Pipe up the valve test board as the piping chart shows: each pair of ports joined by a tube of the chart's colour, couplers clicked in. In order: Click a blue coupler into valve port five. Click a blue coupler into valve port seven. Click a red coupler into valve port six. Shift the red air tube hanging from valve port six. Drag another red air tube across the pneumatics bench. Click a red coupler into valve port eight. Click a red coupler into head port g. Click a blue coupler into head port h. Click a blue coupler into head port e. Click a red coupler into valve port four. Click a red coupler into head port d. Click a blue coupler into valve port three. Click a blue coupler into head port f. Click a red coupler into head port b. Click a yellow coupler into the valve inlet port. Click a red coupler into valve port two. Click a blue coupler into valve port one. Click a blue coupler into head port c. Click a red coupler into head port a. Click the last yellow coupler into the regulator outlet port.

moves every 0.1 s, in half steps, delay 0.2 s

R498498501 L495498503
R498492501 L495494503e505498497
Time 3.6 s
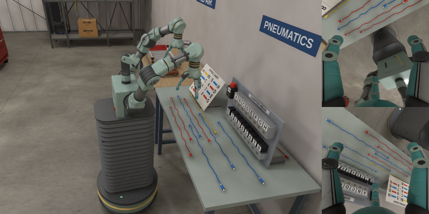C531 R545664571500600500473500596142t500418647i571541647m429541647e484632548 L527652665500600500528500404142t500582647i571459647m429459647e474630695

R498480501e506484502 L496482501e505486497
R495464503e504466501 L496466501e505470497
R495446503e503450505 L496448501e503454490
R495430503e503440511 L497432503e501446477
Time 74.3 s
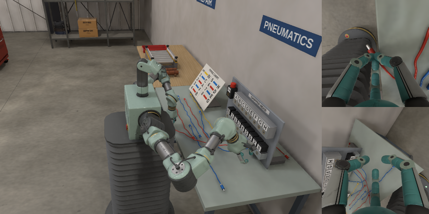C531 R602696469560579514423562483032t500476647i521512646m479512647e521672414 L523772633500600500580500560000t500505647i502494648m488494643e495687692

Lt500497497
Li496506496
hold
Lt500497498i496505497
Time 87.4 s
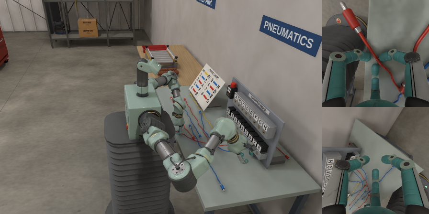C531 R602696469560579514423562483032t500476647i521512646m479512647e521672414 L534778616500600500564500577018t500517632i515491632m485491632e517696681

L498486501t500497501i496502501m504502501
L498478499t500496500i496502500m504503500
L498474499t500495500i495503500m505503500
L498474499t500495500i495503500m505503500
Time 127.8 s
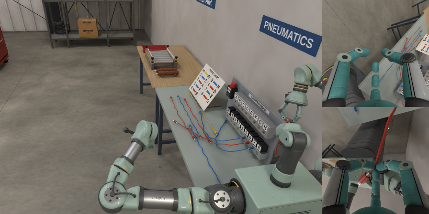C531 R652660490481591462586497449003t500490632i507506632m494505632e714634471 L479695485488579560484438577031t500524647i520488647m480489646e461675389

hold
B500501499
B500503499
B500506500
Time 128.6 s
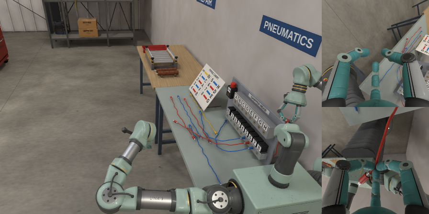C531 R650660489481591462586497448003t500490632i507506632m494505632e711634470 L476695484488579560485438577031t500524647i520488647m480489646e457675388

B499511500
B499511500
B500511500
B500511500
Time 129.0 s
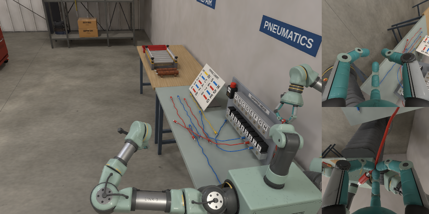C531 R646660488481591462586497449003t500490632i507506632m494505632e707634469 L472695483488579560484438577031t500524647i520488647m480489646e453675387

B500510500
B500509500
B500508500
B500507500
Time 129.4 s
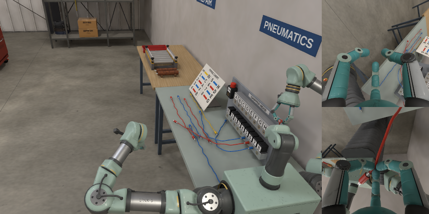C531 R641660487481591462586497448003t500490632i507506632m494505632e703634468 L467696482488579560484438577031t500524647i520488647m480489646e449675386

B499505500
hold
hold
B500501500
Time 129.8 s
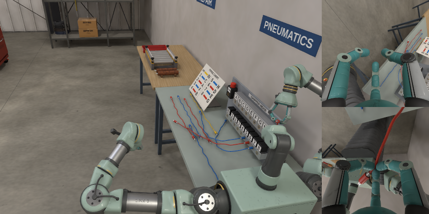C531 R639660487481591462586497449003t500490632i507506632m494505632e701634467 L465696481488579560484438577031t500524647i520488647m480489646e447675385

B500502500
B500504500
B500506500
B500508500
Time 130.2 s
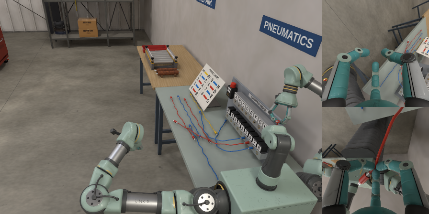C531 R639660487481591462586497448003t500490632i507506632m494505632e700634467 L465695481488579560485438577031t500524647i520488647m480489646e447675385

B500508499
B500509499
B499510500
B499511500
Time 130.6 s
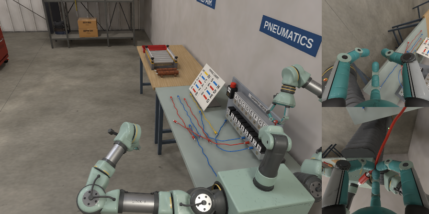C531 R635660486481591462586497448003t500490632i507506632m494505632e697634466 L461695481488579560485438577031t500524647i520488647m480489646e443675385

B500511500
B500511500
B500510500
B499510500
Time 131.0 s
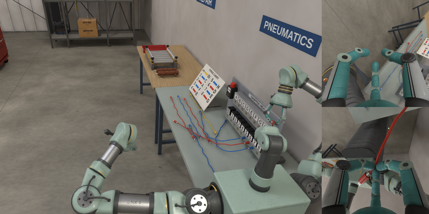C531 R631660484481591462586497448003t500490632i507506632m494505632e692634465 L457695480488579560485438577031t500524647i520488647m480489646e439675384

B500509500
B500508500
B500506500
B499504500
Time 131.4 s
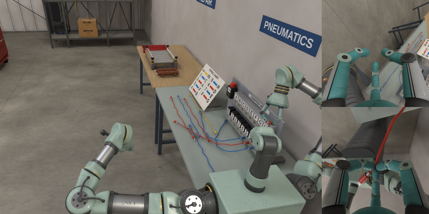C531 R627660484481591462586497448003t500490632i507506632m494505632e689634465 L454695479488579560485438577031t500524647i520488647m480489646e435675383

B500503500
hold
hold
B499502500
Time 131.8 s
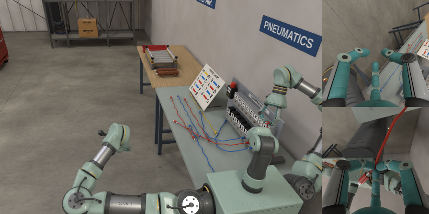C531 R626660483481591462586497448003t500490632i507506632m494505632e687634464 L452695479488579560485438577031t500524647i520488647m480489646e434675383

B499504500
B500506500
B500507500
B500509500
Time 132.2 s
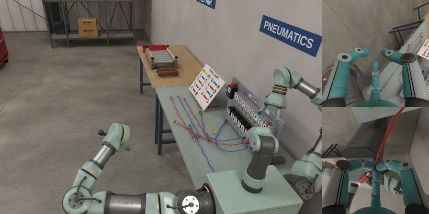C531 R625660483481591462586497448003t500490632i507506632m494505632e686634464 L451695478488579560485438577031t500524647i520488647m480489646e433675382

B499510500
B500511500
B500511500
B500511499
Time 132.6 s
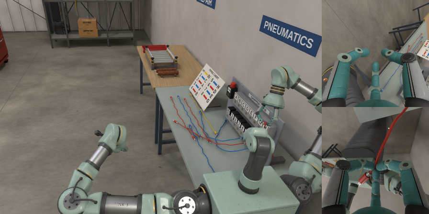C531 R621660482481591462586497448003t500490632i507506632m494505632e682634463 L448695478488579560485439577031t500524647i520488647m480489646e429675381

B499510499
B499510500
B500510500
B500509500
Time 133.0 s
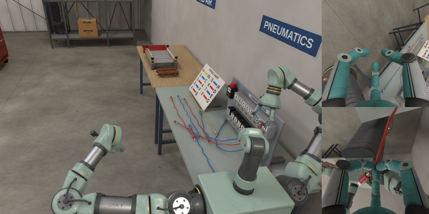C531 R617660481481591462585497448003t500490631i507506632m494505632e678634462 L443696477489579560485438577031t500524647i520488647m480489646e425675381

B500507500
B499505500
B500504500
hold
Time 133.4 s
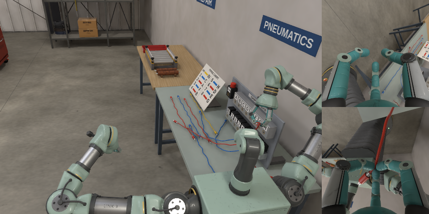C531 R614660480481591462586497448003t500490631i507506632m494505632e675634461 L440696476489579560485438577031t500524647i520488647m480489646e422675380

B500502500
hold
B500503500
B500504500
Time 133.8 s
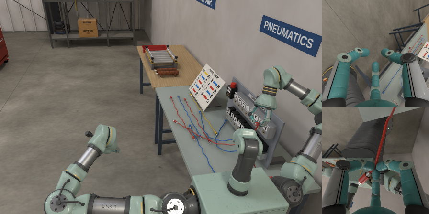C531 R613660480481591462586497448003t500490631i507506632m494505632e675634461 L439695476488579560485438577031t500524647i520488647m480489646e421675380

B500506500
B500508500
B500509500
B499510500
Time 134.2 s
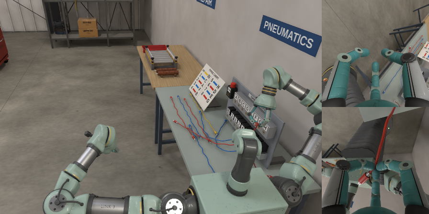C531 R611660480480591462586497448003t500490631i507506632m494505632e672634460 L437695475488579560485438577031t500524647i520488647m480489646e419675379

B499510500
B499511500
B500511500
B500511500
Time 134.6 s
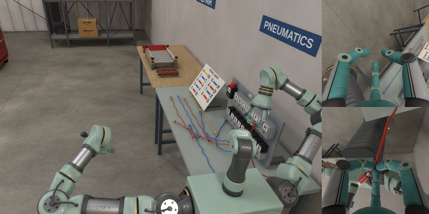C531 R607660479481591462586497448003t500490631i507506632m494505632e668634459 L433695474488579560485438577031t500524647i520488647m480489646e415675378

B500510500
B499509500
B499508500
B500507499
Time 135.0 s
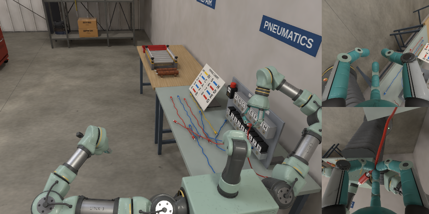C531 R602660478481591462586497448003t500490631i507506632m494505632e664634458 L429696473489579560485439577031t500524647i520488647m480489646e411675377

B500506499
B500505500
hold
hold
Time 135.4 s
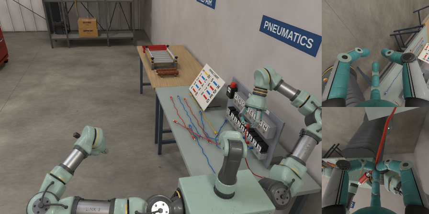C531 R601660477481591462585497448003t500490631i507506632m494505632e662634458 L427695473489579561485438577031t500524647i520488647m480489646e408675377

B500501500
B500503500
B500505500
B500506500
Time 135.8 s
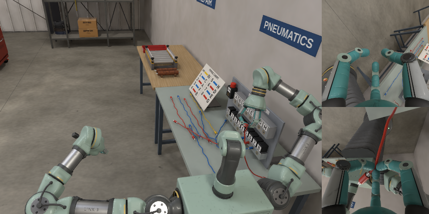C531 R600660477481591462585497448003t500490631i507506632m494505632e661634458 L426695473488579560485438577031t500524647i520488647m480489646e407675377

R497498497 B499508500
B499509500
B500510500
B500510500
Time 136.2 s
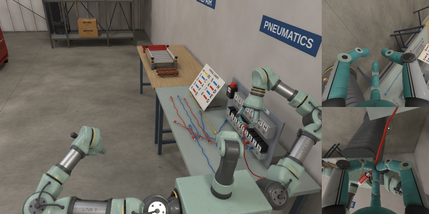C531 R597660476481591462585497448003t500490631i507506632m494505632e658634457 L423695472488579560485438577031t500524647i520488647m480489646e405675376

B500511499
B499511499
B500511500
B499510500
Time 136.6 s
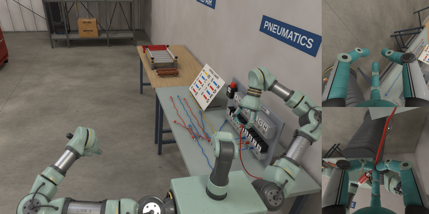C531 R593660475480591462585497448003t500490631i507506632m494505632e654634456 L419695471489579560485438577031t500524647i520488647m480489646e400675375

B500509500
B499508500
B500507500
B500506500
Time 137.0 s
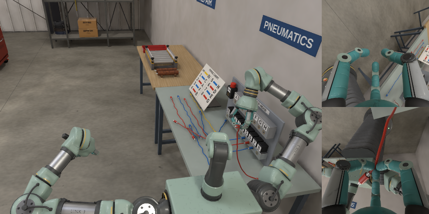C531 R589660474481591463585497448003t500490631i507506632m494505632e650634455 L415695470489579561485438577031t500524647i520488647m480489646e397675374

hold
B500502500
B500502500
B500504500
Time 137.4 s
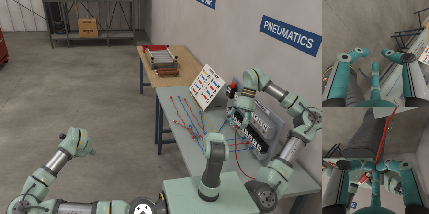C531 R587660474481591462585497448003t500490631i507506632m494505632e649634455 L413696470489579560485438577031t500524647i520488647m480489646e395675374

B499506500
B499508500
B500508500
B500507500
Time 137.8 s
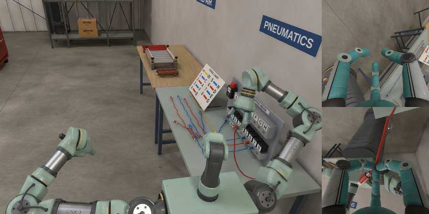C531 R586660474480591462585497448003t500490631i507506632m494505632e647634454 L412695469488579560485438577031t500524647i520488647m480489646e393675373

hold
B500502499
B501501499
B502502497
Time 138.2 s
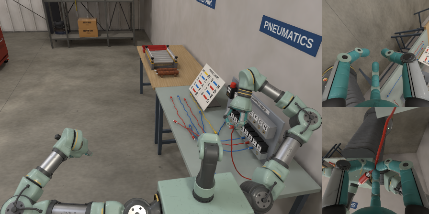C531 R582660473481591462585497448003t500490631i507506632m494505632e645634453 L409696469489579561485438577031t500524647i520488647m480489646e391675373

B503503496
B504505495
B504506494
B505507492
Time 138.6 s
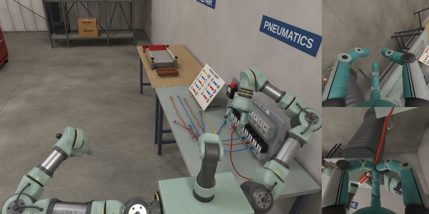C531 R584660473480591463585497447003t500490631i507506632m494505632e644634453 L410695471489579561486438577031t500524647i520488647m480489646e390675375

B506507491
B507508491
B507508491
B507509490
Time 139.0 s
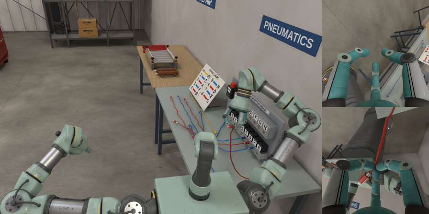C531 R582660474479591463584497445003t500490631i507506632m494505632e643634452 L408695475491579561487438578031t500524647i520488647m480489646e386675380

B507509490
B507508490
B507508491
B506508491
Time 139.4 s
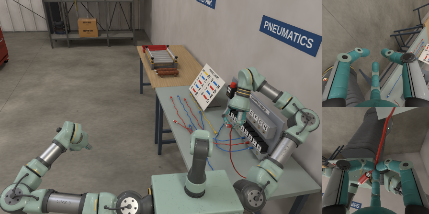C531 R580660475478591464582497443003t500490631i507506632m494505632e641634452 L407695481492579561490438578031t500524647i520488647m480489646e382675387

B505507492
B505506493
B504505494
B503504495
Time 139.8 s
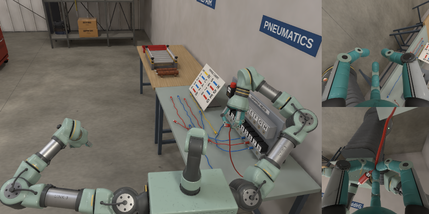C531 R579660476478591464581497441003t500490631i507506632m494505632e639634451 L406696486494579561491439578031t500524647i520488647m480489646e379675392

B502503497
B502502498
hold
B501501499
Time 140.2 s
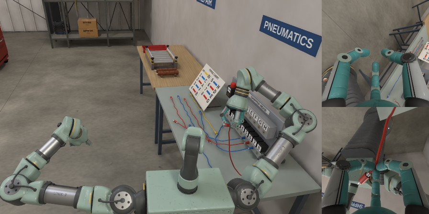C531 R579660476477591464580497440003t500490631i507506632m494505632e638634451 L405695488494579561492438578031t500524647i520488647m480489646e378675394

B501502498
B503503496
B504504494
B505506493
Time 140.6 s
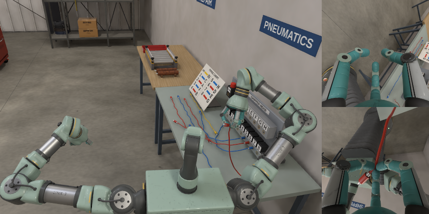C531 R579660476477591465580497440003t500490631i507506632m494505632e638634450 L405695489495579561493438578031t500524647i520488647m480489646e377675396

B505507493
B506507492
B506508491
B507508490
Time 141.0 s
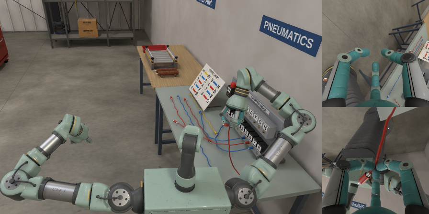C531 R578660477476591465579497438003t500490631i507506632m494505632e636634450 L405695493496579561494439579031t500524647i520488647m480489646e375675401

B507509490
B507508490
B507508490
B507508491
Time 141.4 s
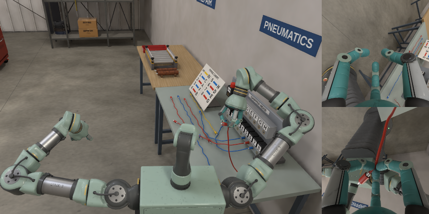C531 R576660478475591466577497436003t500490631i507506632m494505632e634634449 L404695500498579562497438579031t500524647i520488647m480489646e371675408

B506508492
B505507492
B505506493
B504505494
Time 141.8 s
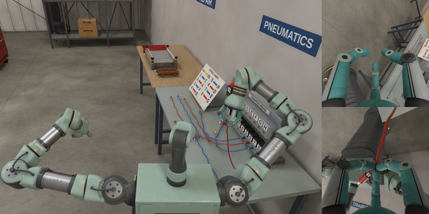C531 R575660479474591466575497434003t500490631i507506632m494505632e633634449 L403696505499579561499439579031t500524647i520488647m480489646e369675413

B503504496
B502503497
hold
B500500499
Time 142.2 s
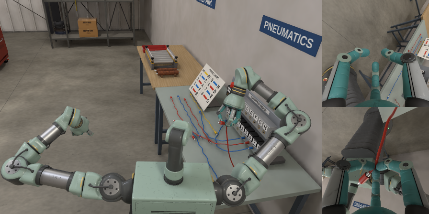C531 R575660479474591467574497433003t500490631i507506632m494505632e632634448 L403695507500579562499438579031t500524647i520488647m480489646e367675417

B501501498
B502502497
B503504496
B504505495
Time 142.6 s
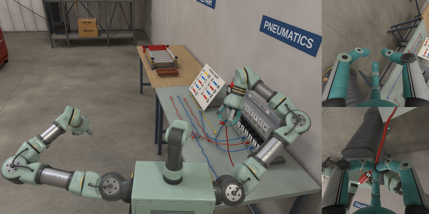C531 R575660479474591467574497433003t500490631i507506632m494505632e631634448 L403695508500579562500438579031t500524647i520488647m480489646e367675418

B505506493
B505506492
B506507492
B507508491
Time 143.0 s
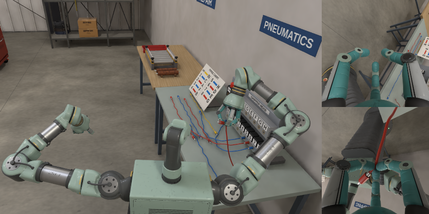C531 R574660480473591467573497432003t500490631i507506632m494505632e630634448 L403695512501579561501438579031t500524647i520488647m480489646e365675422

B507509490
B507509490
B507508490
B507508490
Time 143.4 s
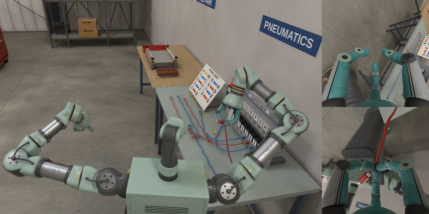C531 R573660481472591468571497430003t500490631i507506632m494505632e628634447 L403695517503579561503438579031t500524647i520488647m480489646e362675429

B506508491
B506508492
B505507492
B505506493
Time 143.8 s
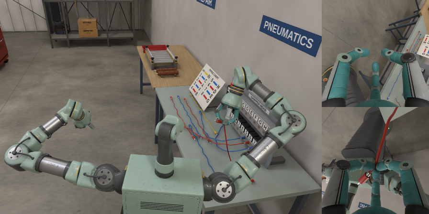C531 R572660482471591469569497428003t500490631i507506632m494505632e626634447 L403695523505579561505439579031t500524647i520488647m480489646e360675435

B504505494
B503504496
B502502497
hold
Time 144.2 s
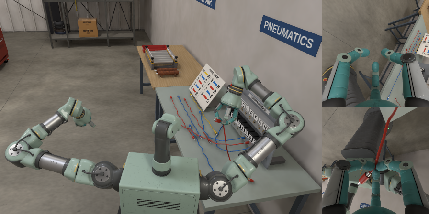C531 R571660483471591469568497426003t500490631i507506632m494505632e625634447 L403695527506579561507438579031t500524647i520488647m480489646e358675440

B501501499
B502502497
B503504495
B504506494
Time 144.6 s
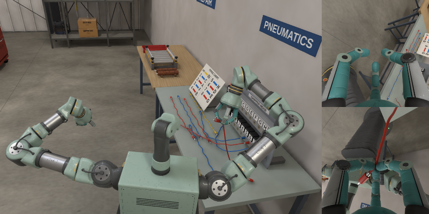C531 R571660483471591470567497426003t500490631i507506632m494505632e624634447 L403695528506579561507438578031t500524647i520488647m480489646e358675441

B505507493
B506508491
B507508491
B506507491
